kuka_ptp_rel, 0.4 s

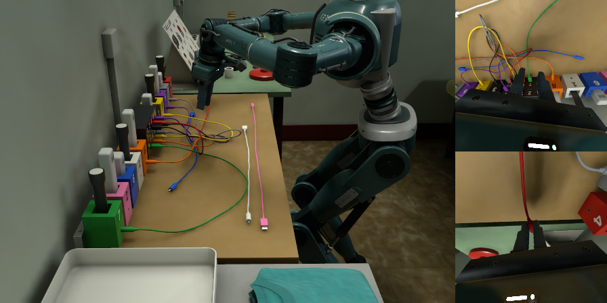R joints 79 27 -82 80 62 -99 112, 564 -191 85, 16 -30 -94, 88 47 0, 10. L joints 109 75 -100 118 91 -85 35, 421 325 180, 21 -3 -98, 14 99 0, 26. Torso joints 312. Base. Camera 24 1534 638, 24 -87 -43, -97 -25 -2

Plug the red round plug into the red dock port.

R: PTP_REL {A1 3.41, A2 1.89, A3 -0.79, A4 1.84, A5 1.49, A6 4.21, A7 -15.60}
R: GRIP(0.0)
L: PTP_REL {A1 -0.13, A2 0.02, A3 -0.09, A4 0.04, A5 -0.14, A6 0.17, A7 0.02}
SET_torso({t1 1.2})
